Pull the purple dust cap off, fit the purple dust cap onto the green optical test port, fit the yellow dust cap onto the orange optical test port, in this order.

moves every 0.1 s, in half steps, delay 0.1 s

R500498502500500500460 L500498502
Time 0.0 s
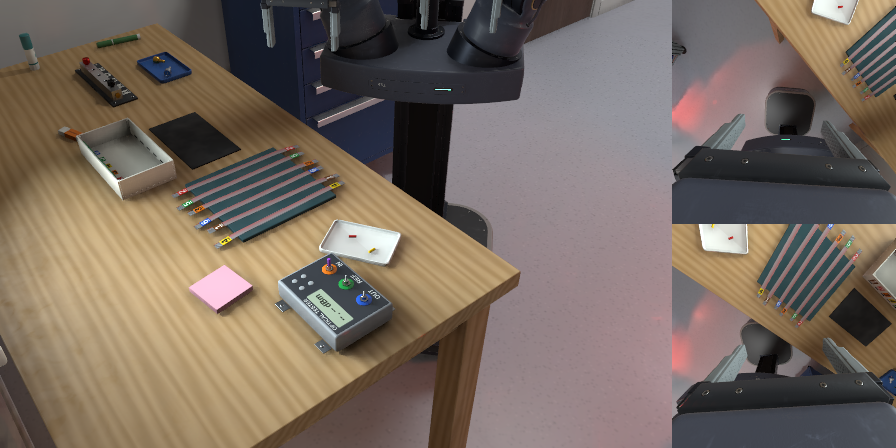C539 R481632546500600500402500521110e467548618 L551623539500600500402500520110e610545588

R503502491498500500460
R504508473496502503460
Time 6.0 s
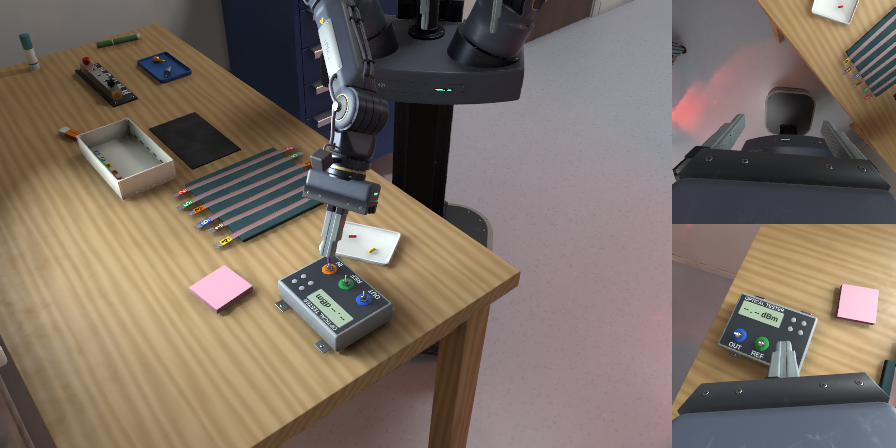C539 R491679453475584453412500547000e492596550 L552623539500600500402500520110e610545588

R500498502500500500515
hold
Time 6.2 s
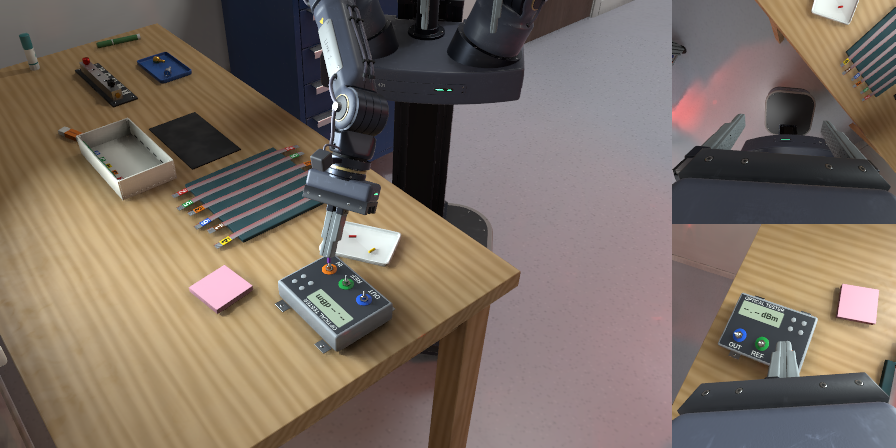C539 R491679453475584453412500547000e492596550 L552623539500600500402500520110e610545588

hold
hold
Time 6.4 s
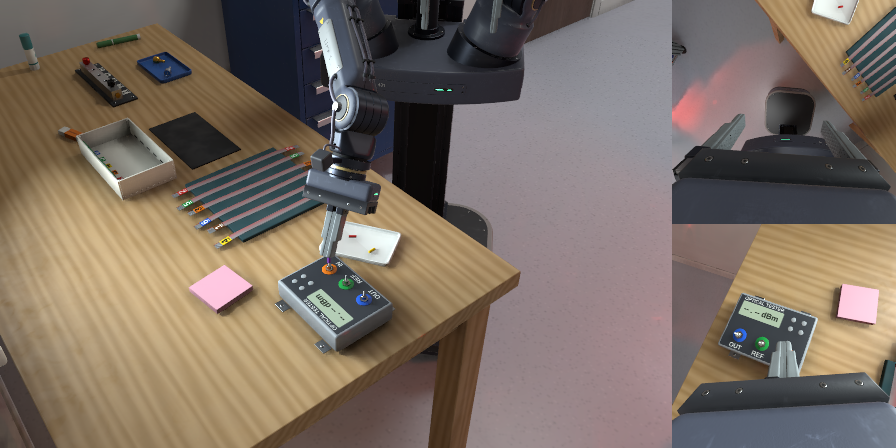C539 R491679453475584453412500547001e492596550 L552623539500600500402500520110e610545588

hold
hold
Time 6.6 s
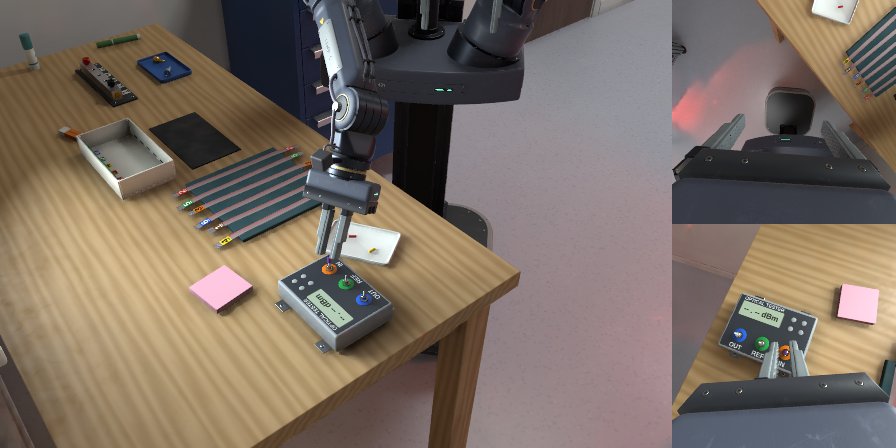C539 R491679453475584453412500547015e492596550 L552623539500600500402500520110e610545588

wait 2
R498504502
R498510502
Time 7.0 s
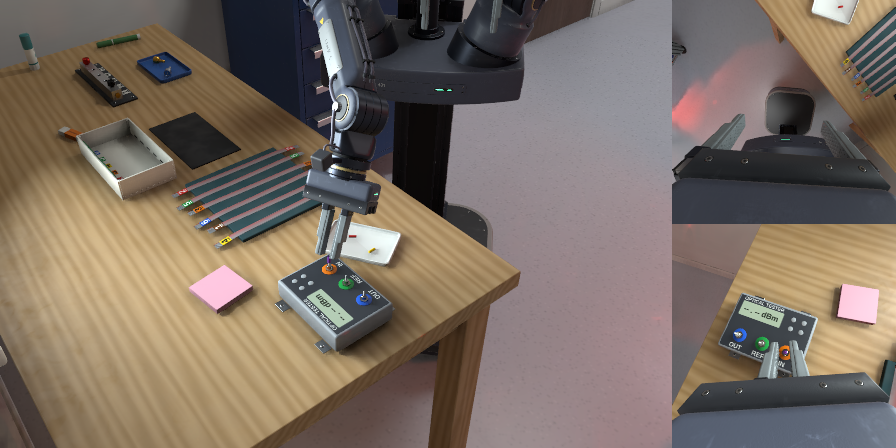C539 R491680453475584453412500547015e492596550 L552623539500600500402500520110e610545588

R498514502
R500510502
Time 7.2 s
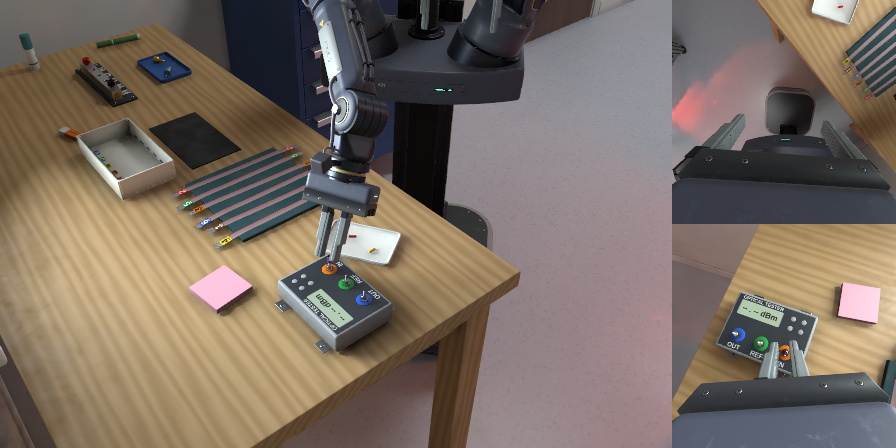C539 R490682453475584453412500547015e492597550 L552623539500600500402500520110e610545588

R500504502
hold
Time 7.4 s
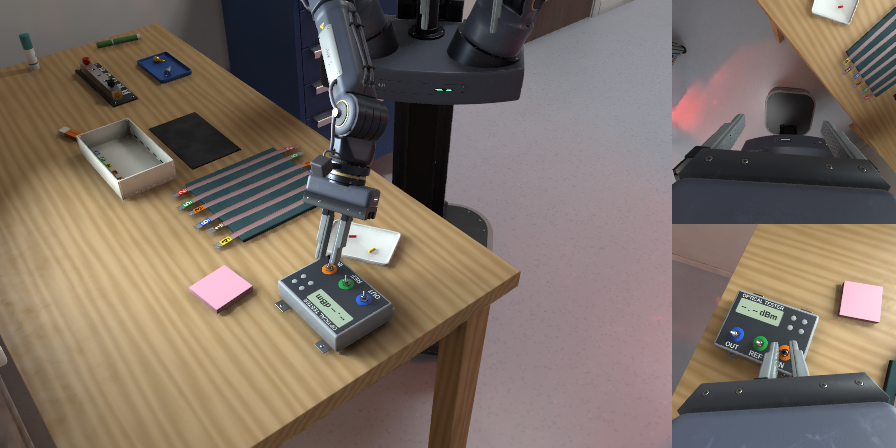C539 R490682453475584453412500547015e492597550 L552623539500600500402500520110e610545588

hold
R501498504500500500485
hold
R500498502
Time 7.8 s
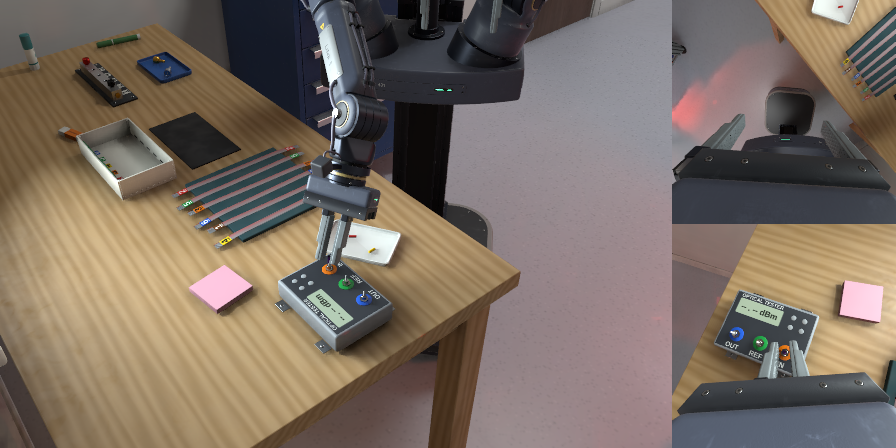C539 R491682453475584453412500547015e492597550 L552623539500600500402500520110e610545588

hold
hold
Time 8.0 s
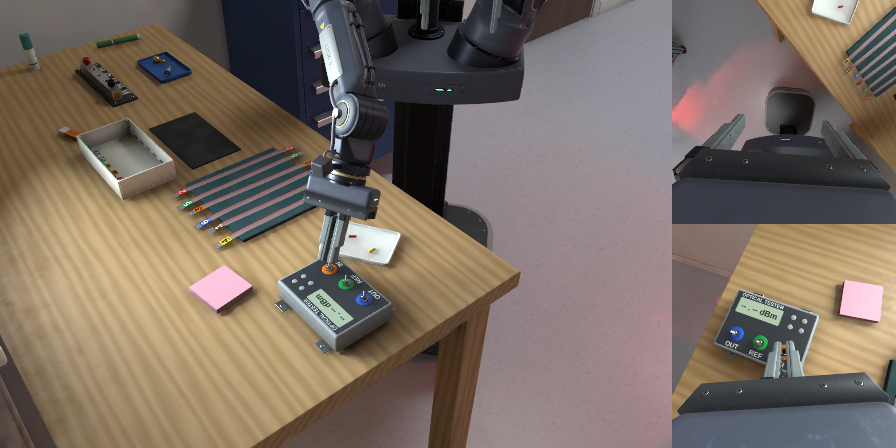C539 R491682453475584453412500547004e492597550 L552623539500600500402500520110e610545588

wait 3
R498494502
R500490502
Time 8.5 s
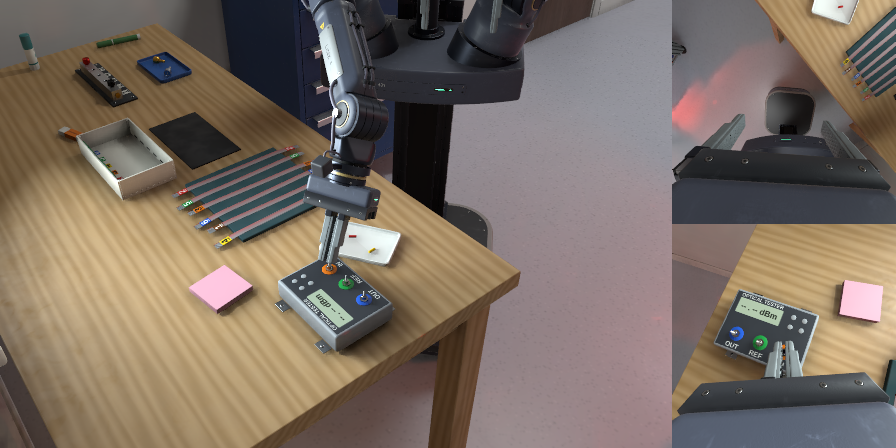C539 R491682453475585453412500547004e492597550 L552623539500600500402500520110e610545588

R500484502
R500484502
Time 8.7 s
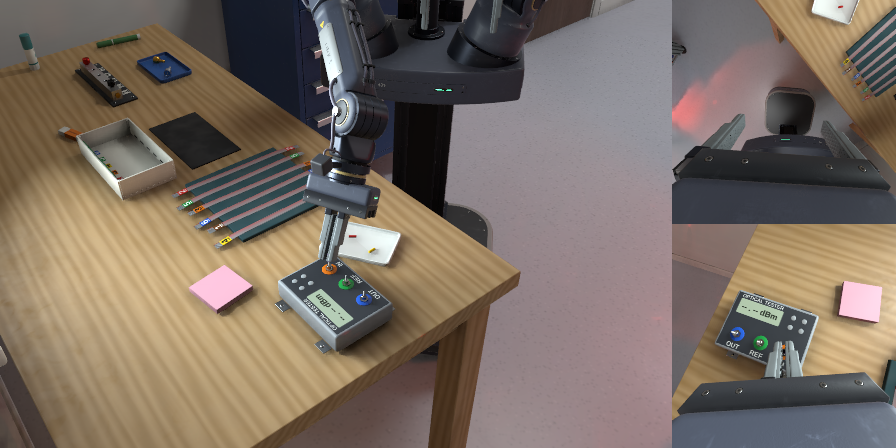C539 R491681453475584453412500547004e492596550 L552623539500600500402500520110e610545588

R500488502
hold
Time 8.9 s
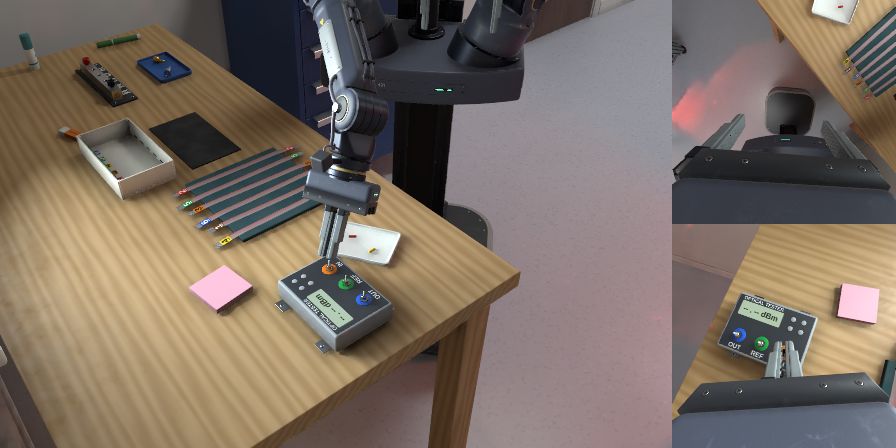C539 R491680453475584453412500547004e492596550 L552623539500600500402500520110e610545588

hold
hold
R507498491
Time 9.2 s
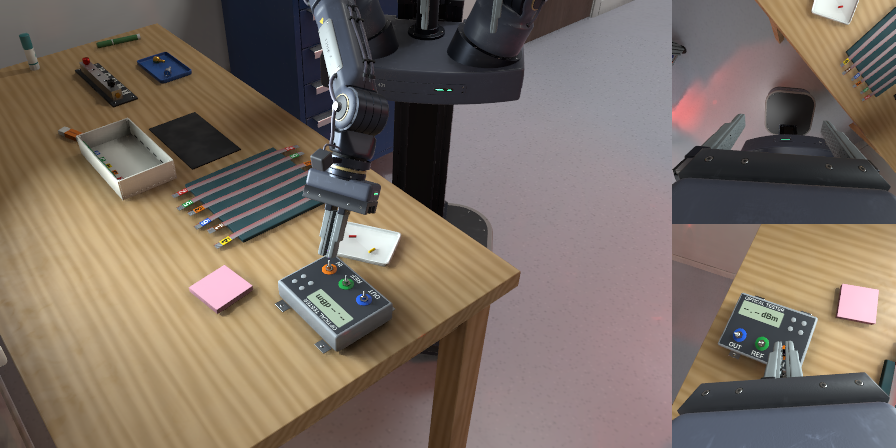C539 R491679453475584453412500547004e492596550 L552623539500600500402500520110e610545588

R517498479
R527498466
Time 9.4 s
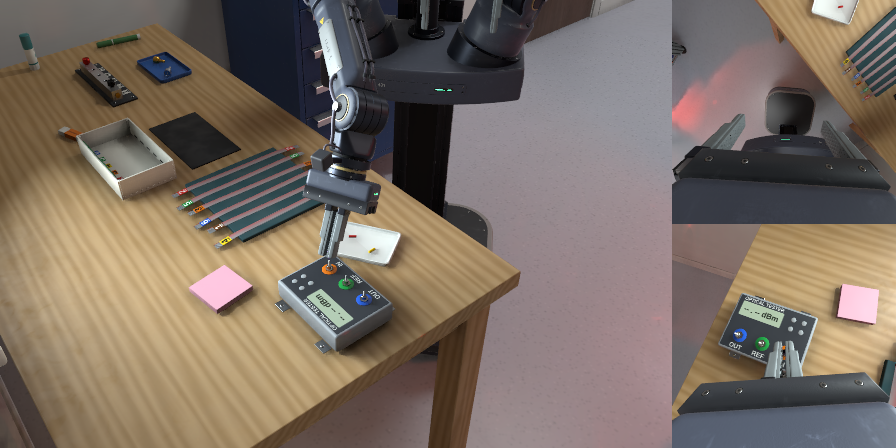C539 R492679451475585453412500547004e493598549 L552623539500600500402500520110e610545588

R531498461
R524502470
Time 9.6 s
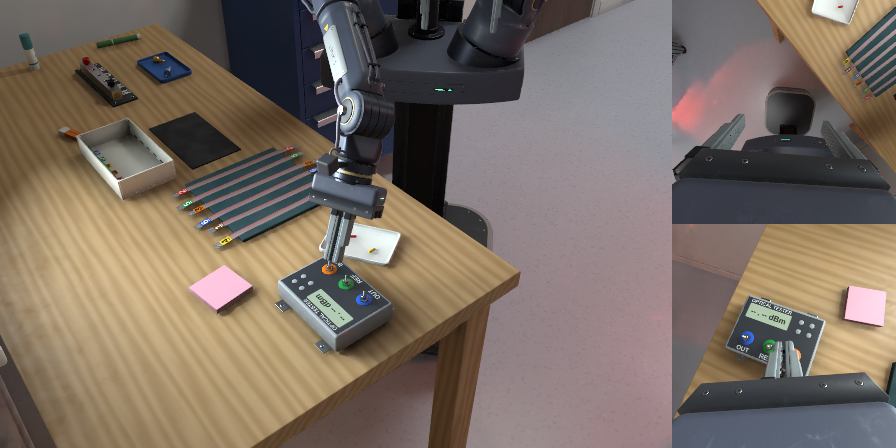C539 R494679447475585453412500547004e496605547 L552623539500600500402500520110e610545588

R516504484
R505502495
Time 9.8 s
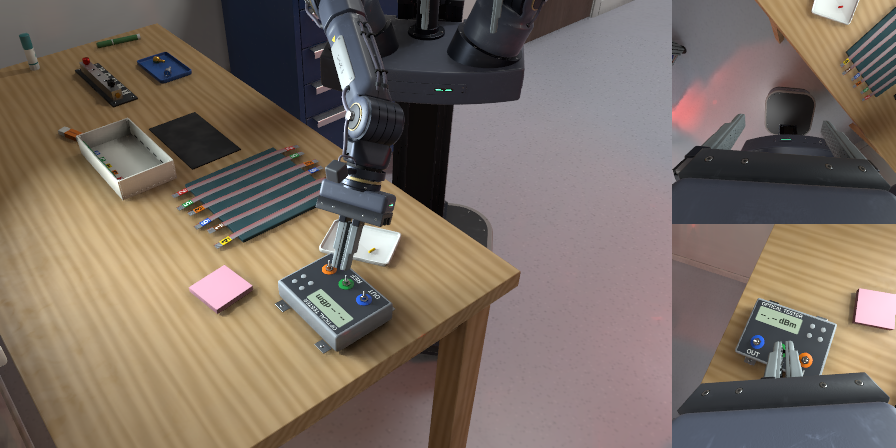C539 R497680444475585453412500547004e498609546 L552623539500600500402500520110e610545588

R502500500
hold
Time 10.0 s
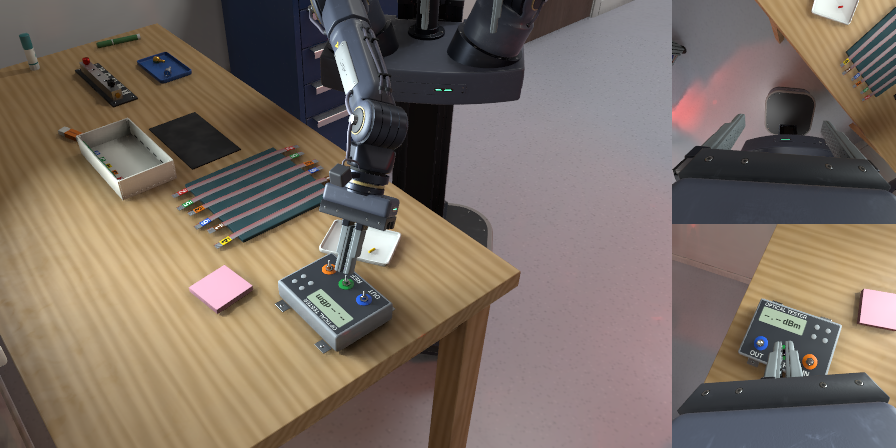C539 R497680444475585453412500547004e499609546 L552623539500600500402500520110e610545588

hold
R501500504
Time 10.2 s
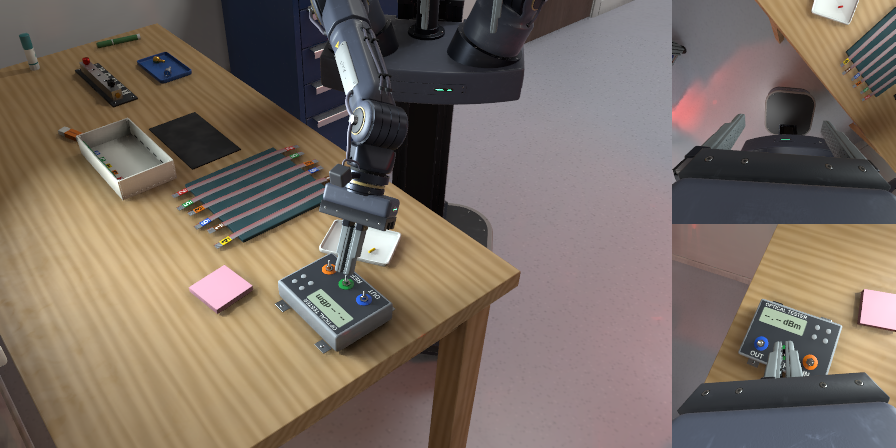C539 R497680444475584453412500547004e499609546 L552623539500600500402500520110e610545588

R501502504
R500504502
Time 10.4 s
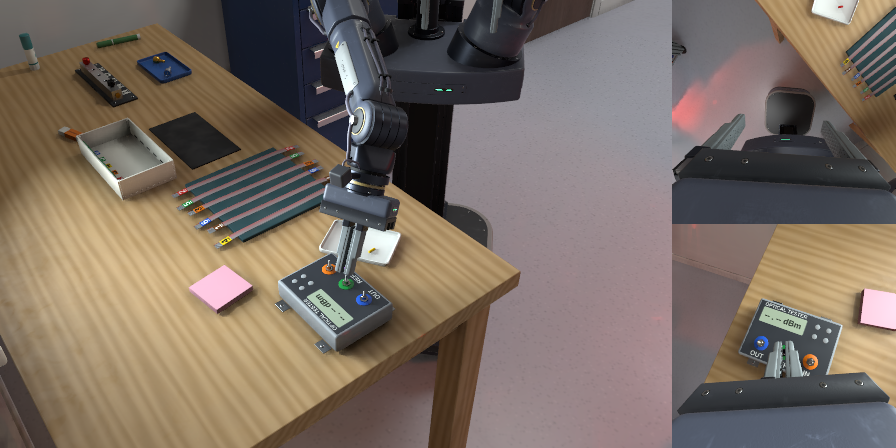C539 R497681444475584453412500547004e499609546 L552623539500600500402500520110e610545588

R500506502
R498508502
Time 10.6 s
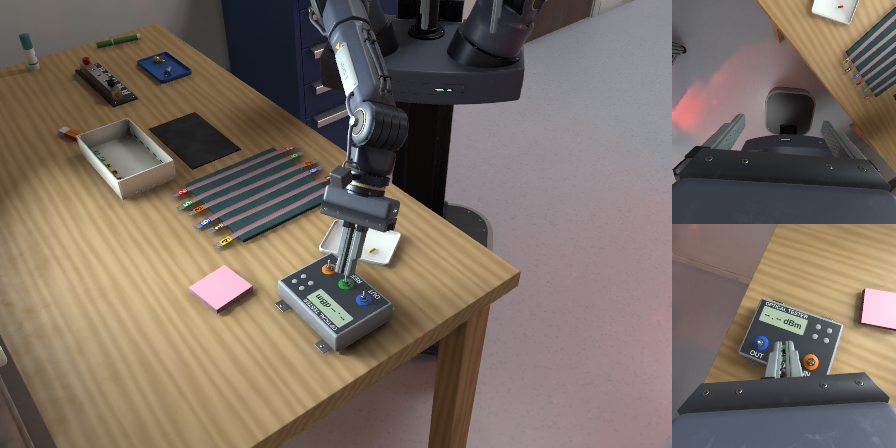C539 R497681444475584453412500547004e499610546 L552623539500600500402500520110e610545588

R498506502
hold
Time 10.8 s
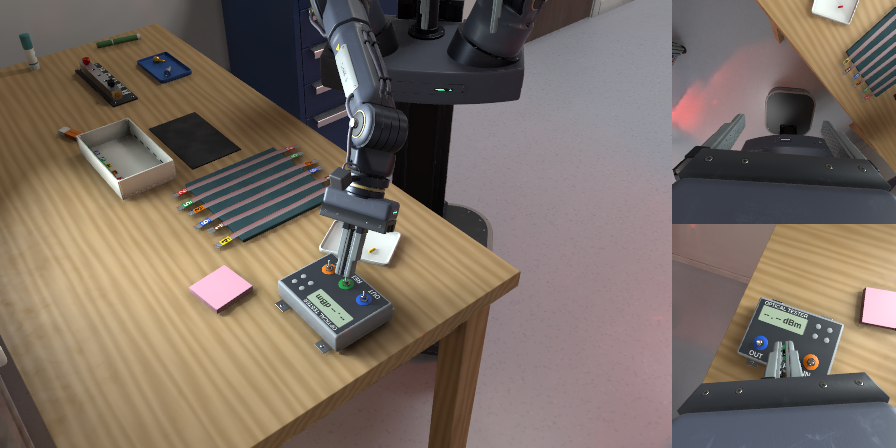C539 R497682444475584453412500547004e499610546 L552623539500600500402500520110e610545588

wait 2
R500504502
R500508502
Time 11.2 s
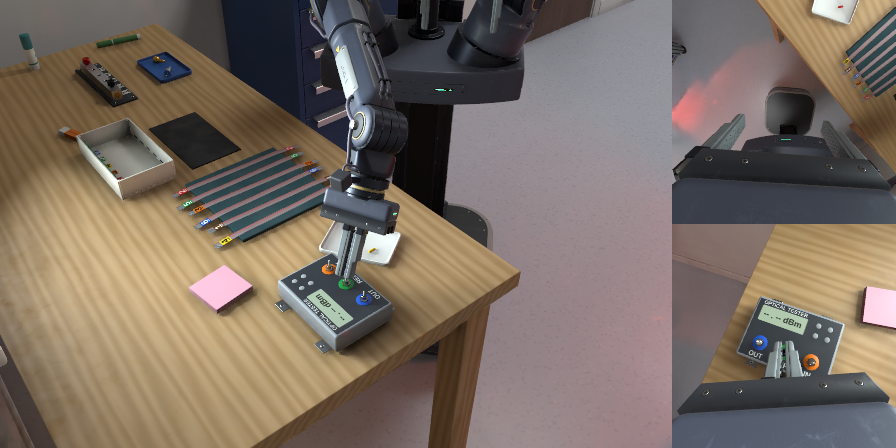C539 R497682444475585453412500547004e499611546 L552623539500600500402500520110e610545588

R500512502
R500512502
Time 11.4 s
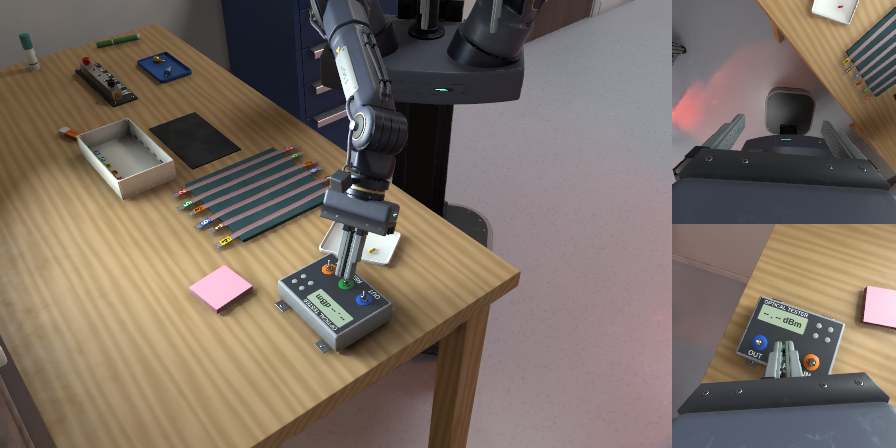C539 R497683444475584453412500547004e499611546 L552623539500600500402500520110e610545588

hold
hold
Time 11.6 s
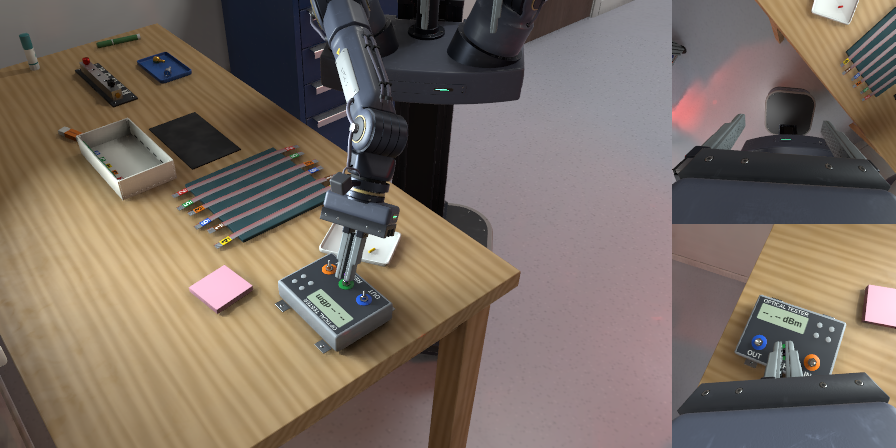C539 R497684444475584453412500547004e499612546 L552623539500600500402500520110e610545588

R500502502
R500498502
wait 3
R500500502498500500511
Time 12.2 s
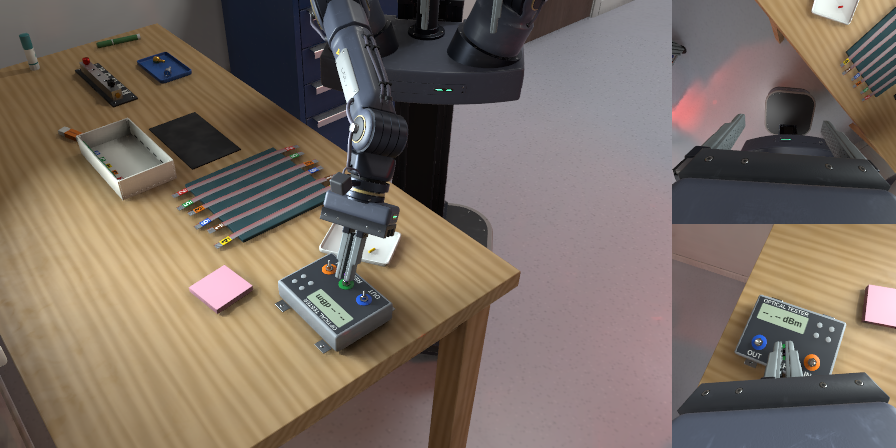C539 R497684444475585453412500547004e499612546 L552623539500600500402500520110e610545588

hold
hold
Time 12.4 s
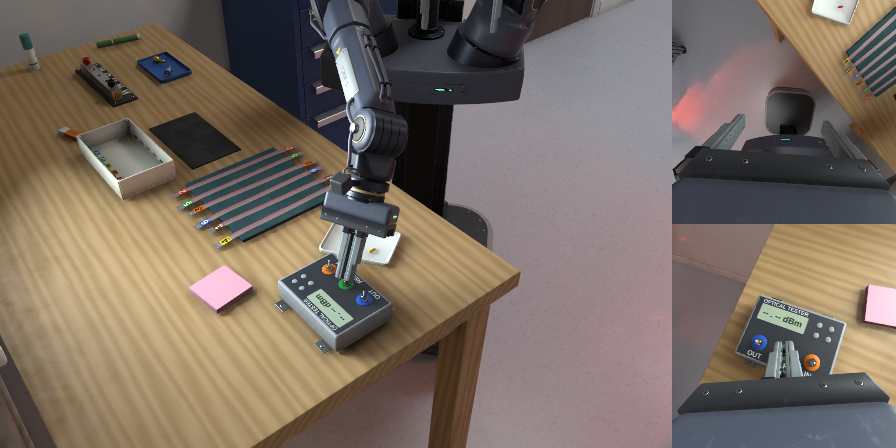C539 R497684444475584452412500547006e499611546 L552623539500600500402500520110e610545588

hold
hold
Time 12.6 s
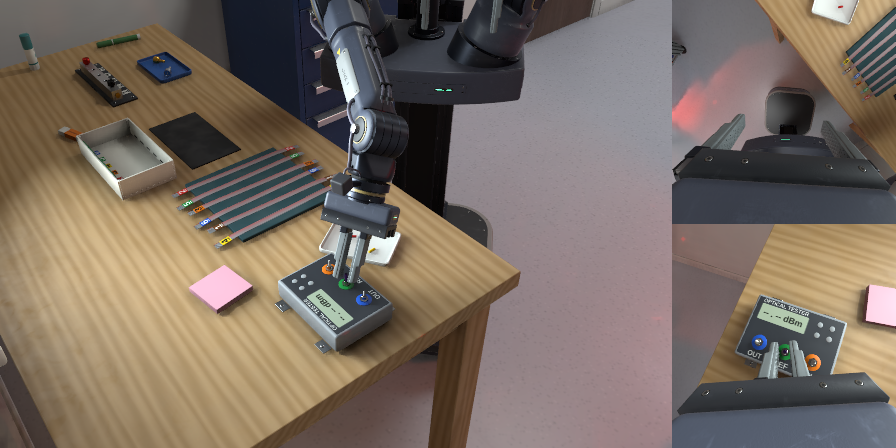C539 R497684444475584452412500547015e499611546 L552623539500600500402500520110e610545588

hold
R499480504
R501462506500502500500
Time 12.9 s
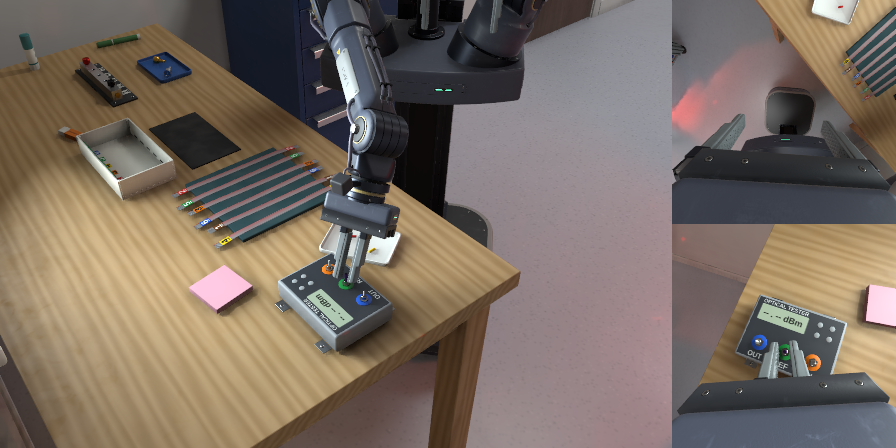C539 R497684444475584452412500547015e499610546 L552623539500600500402500520110e610545588

R509446523500508500500
R521448549500518500500
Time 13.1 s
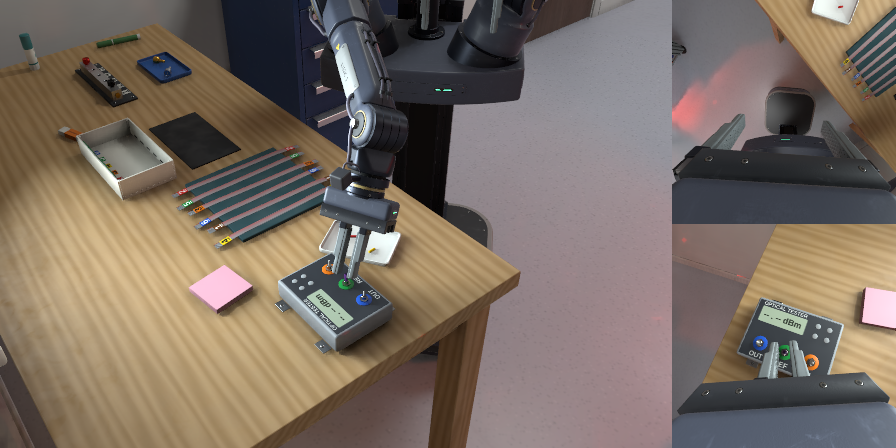C539 R498680444474584453412500548015e499606547 L552623539500600500402500520110e610545588

R535464586500532502500
R545488613498542502500
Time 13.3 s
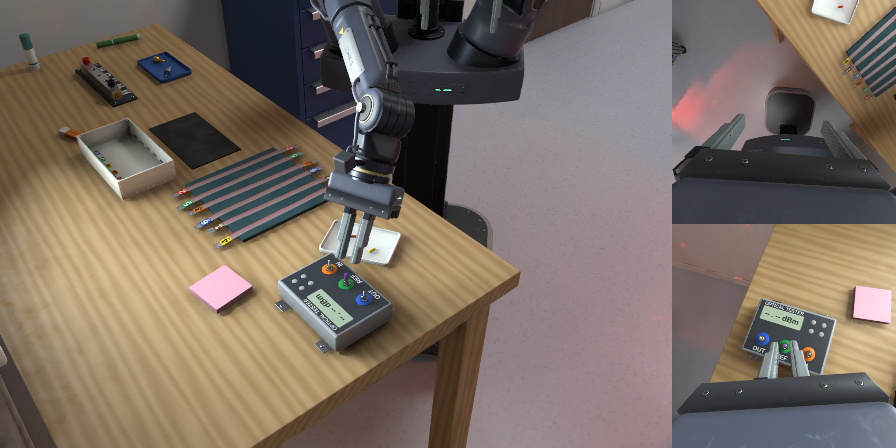C539 R500674450471584454416500554015e502596550 L552623539500600500402500520110e610545588

R545520615496544503500
R534548594497538505500e559482517
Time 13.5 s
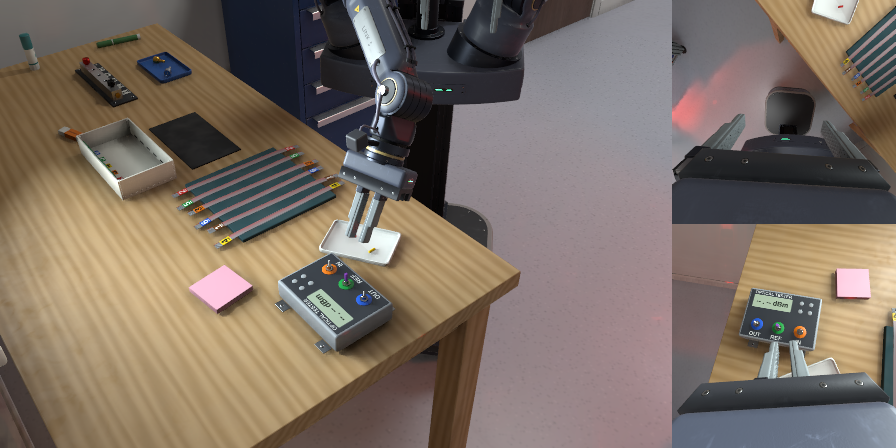C539 R505674462463583458425500566015e509588554 L552623539500600500402500520110e610545588

R523570561499524504500e544518499
R511572533498512502500
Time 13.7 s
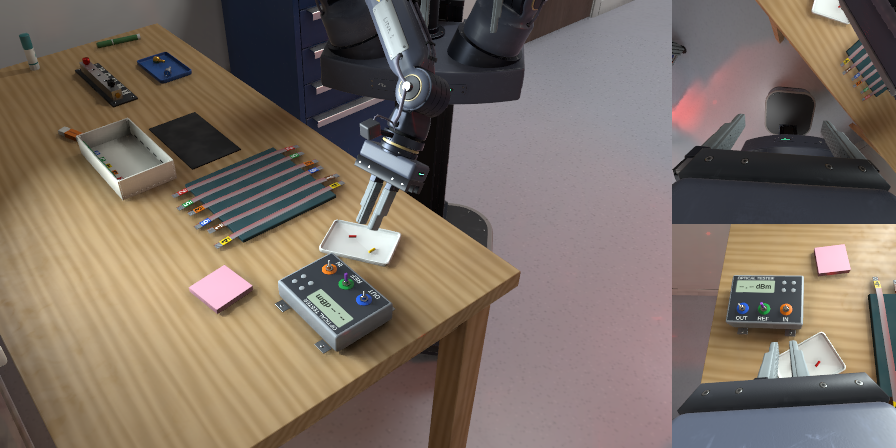C539 R509680471457582462434500575015e514589555 L552623539500600500402500520110e610545588

R502556514
R501534506
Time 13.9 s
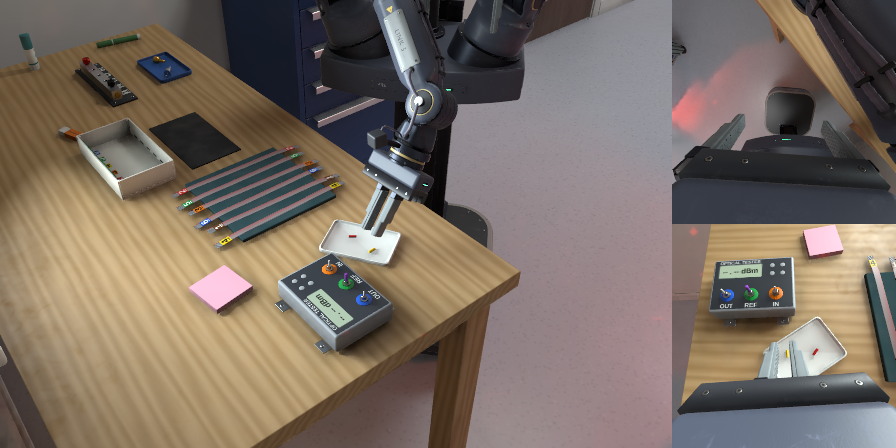C539 R509686472456582463436500577015e515591554 L552623539500600500402500520110e610545588

R500514502
hold
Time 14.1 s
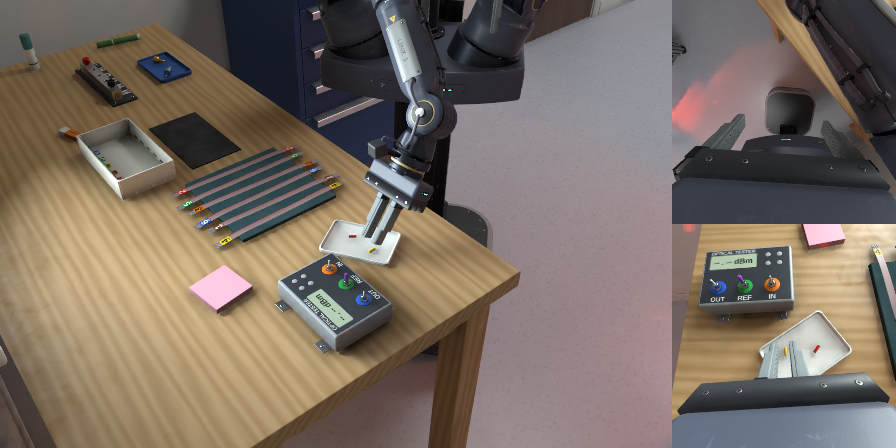C539 R509690473455582463436500577015e517594553 L552623539500600500402500520110e610545588

hold
hold
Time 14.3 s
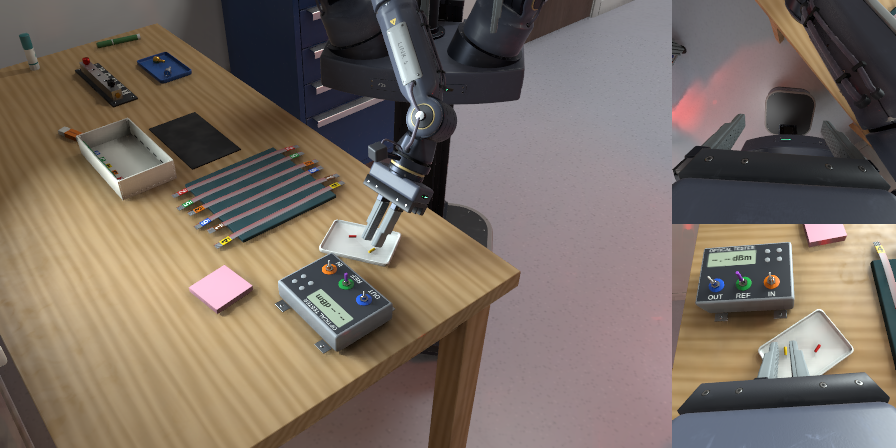C539 R509691473456582463436500577015e517594553 L552623539500600500402500520110e610545588

R498498502507500493500
R498500502514502484500
